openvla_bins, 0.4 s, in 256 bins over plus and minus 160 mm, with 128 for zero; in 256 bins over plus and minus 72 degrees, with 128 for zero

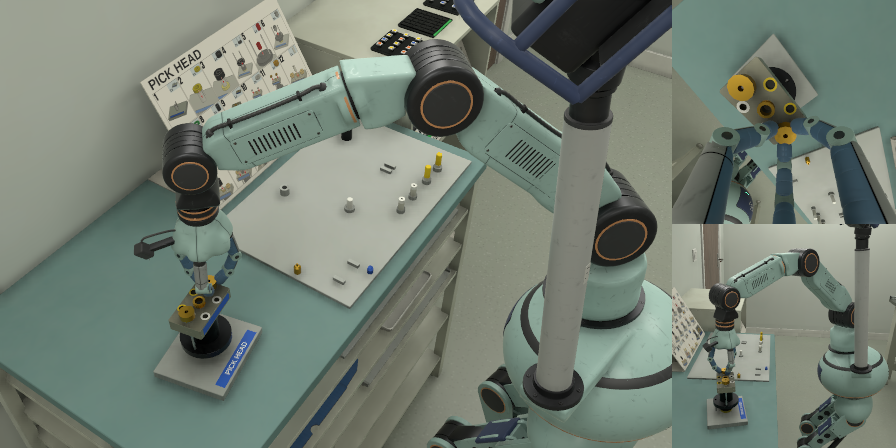R -202 91 1162, -1 71 70, 1 -70 71, 17, tips 0 -16 146, 17 7 146, -13 8 145. Base. Camera 1041, 1 -71 -70

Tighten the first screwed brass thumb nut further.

128 128 128 128 138 138 5 128 128 128 128 129 128 128 128 128 128 128 128
